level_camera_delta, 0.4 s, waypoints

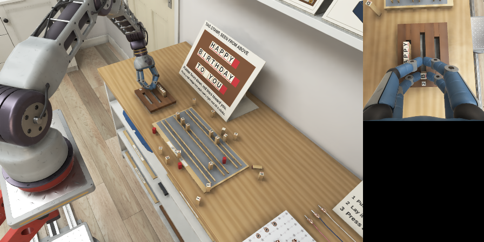R -137 782 995, 24 90 -37, -85 0 -53, 0, tips 18 -8 146, 18 5 145, -18 12 146, -18 -12 146. Base. Camera 834, 1 72 70, 100 -1 0

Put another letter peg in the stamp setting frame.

R500500500500500500517t500492501i500512501m500505501r500495501
